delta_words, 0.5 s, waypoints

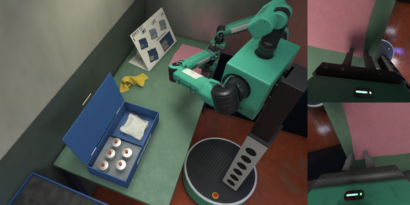R 476 1272 1495, -2 100 1, -89 -3 45, 32. L 364 1272 1257, -2 100 1, 92 3 -40, 33. Base. Camera 2135, -1 78 62, 100 1 0

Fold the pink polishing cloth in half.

R left 4 down 1 away 3 tipaway 0 close 11 L left 4 down 2 away 2 tipleft 1 close 12 B500500500
